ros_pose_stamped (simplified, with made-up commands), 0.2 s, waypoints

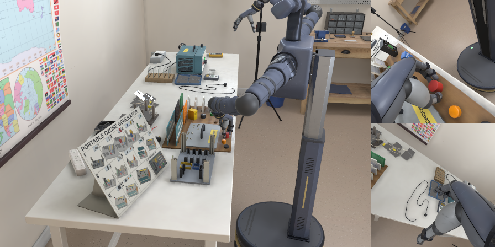R 361 -411 441, 0 0 -100, 100 0 0, 96, tips 15 -12 123, 21 106 124, 4 106 125, -13 107 122, -28 104 102. L 315 212 31, 0 0 -100, 26 97 0, 28, tips 15 -26 125, 24 -69 125, 7 -68 125, -10 -41 65, -21 -39 59. Base. Camera -45 1949 909, 29 -86 -42, -95 -32 0
right_pose: {position: {x: 0.3614, y: -0.4107, z: 0.4412}, orientation: {x: -0.707, y: -0.707, z: 0.000, w: 0.000}}
right_gripper: {position: 0.0960}
right_thumb: {thumb_x: 0.0149, thumb_y: -0.0120, thumb_z: 0.1231}
right_index: {index_x: 0.0211, index_y: 0.1056, index_z: 0.1242}
right_middle: {middle_x: 0.0039, middle_y: 0.1063, middle_z: 0.1253}
right_ring: {ring_x: -0.0126, ring_y: 0.1067, ring_z: 0.1216}
right_little: {little_x: -0.0282, little_y: 0.1044, little_z: 0.1022}
left_pose: {position: {x: 0.3146, y: 0.2122, z: 0.0306}, orientation: {x: 0.131, y: 0.991, z: 0.002, w: 0.001}}
left_gripper: {position: 0.0275}
left_thumb: {thumb_x: 0.0148, thumb_y: -0.0260, thumb_z: 0.1246}
left_index: {index_x: 0.0235, index_y: -0.0686, index_z: 0.1252}
left_middle: {middle_x: 0.0066, middle_y: -0.0684, middle_z: 0.1251}
left_ring: {ring_x: -0.0099, ring_y: -0.0407, ring_z: 0.0655}
left_little: {little_x: -0.0211, little_y: -0.0393, little_z: 0.0595}
base: {forward: 0.0000, left: 0.0000, turn_left: 0.000}

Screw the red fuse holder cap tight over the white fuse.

right_pose: {position: {x: 0.3615, y: -0.4107, z: 0.4412}, orientation: {x: -0.707, y: -0.707, z: 0.000, w: 0.000}}
left_pose: {position: {x: 0.3146, y: 0.2122, z: 0.0307}, orientation: {x: 0.130, y: 0.991, z: 0.002, w: 0.001}}
left_gripper: {position: 0.0195}
left_thumb: {thumb_x: 0.0148, thumb_y: -0.0310, thumb_z: 0.1246}
left_index: {index_x: 0.0235, index_y: -0.0646, index_z: 0.1252}
left_middle: {middle_x: 0.0066, middle_y: -0.0634, middle_z: 0.1251}
left_ring: {ring_x: -0.0100, ring_y: -0.0407, ring_z: 0.0647}
left_little: {little_x: -0.0216, little_y: -0.0394, little_z: 0.0588}
